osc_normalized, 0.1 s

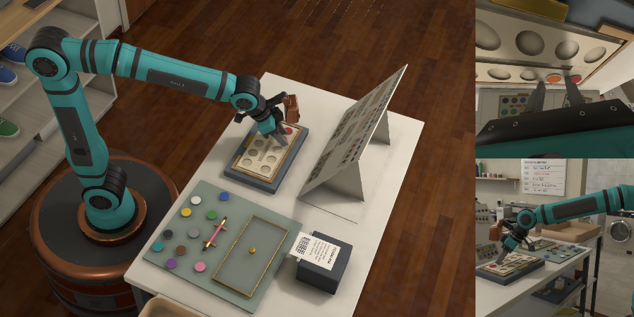R 471 460 54, 33 43 -84, -79 61 0, 38. Camera 1304 -408 1328, -51 41 -76, 63 78 0

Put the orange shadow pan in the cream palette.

[-0.001, -0.003, 0.014, 0.000, 0.000, 0.000, 0.21]
